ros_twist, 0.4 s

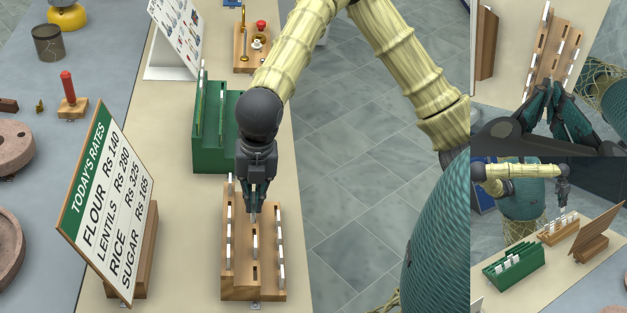R 555 46 232, -1 1 -100, -98 -20 0, 6. Camera 459 763 1027, 14 -72 -68, -98 -21 2

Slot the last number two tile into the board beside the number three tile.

twist: {linear: {x: 0.083, y: -0.232, z: 0.020}, angular: {x: 0.00, y: 0.00, z: 0.00}}
gripper: {position: 0.000}
